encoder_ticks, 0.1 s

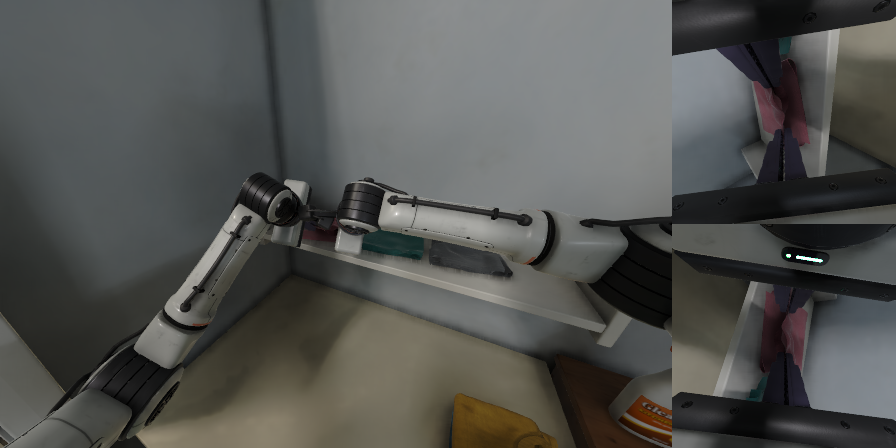R joints 100 14 -90 85 45 -71 -4, 682 5 1162, 84 9 -53, 54 -16 83, 2. L joints 61 8 -30 90 15 -87 -69, 701 98 1161, 83 -11 -55, -53 16 -83, 4. Torso joints 404. Base. Head 3 24. Camera 162 5 1408, 91 4 -41, 5 -100 0
3184,2207,1022,3019,2557,1240,2007,2,2746,2141,1702,3076,2222,1054,1262,4,404,0,0,2048,2080,2322

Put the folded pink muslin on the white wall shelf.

3185,2207,1023,3018,2558,1240,2006,17,2746,2142,1702,3077,2222,1052,1262,17,404,0,0,2048,2080,2323
